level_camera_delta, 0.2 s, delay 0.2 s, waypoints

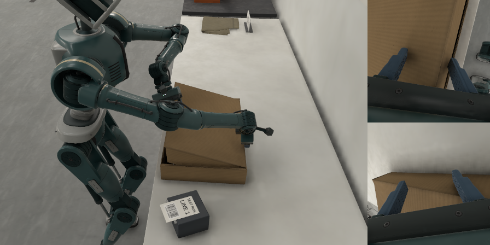R 273 927 1113, 18 80 58, -4 59 -80, 79. L -29 862 1140, 33 84 -44, -92 39 5, 72. Base. Camera 1811, 1 61 79, 100 -1 0

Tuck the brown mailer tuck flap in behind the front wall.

R500500500500500500500 L501511500500500500499 B500500500
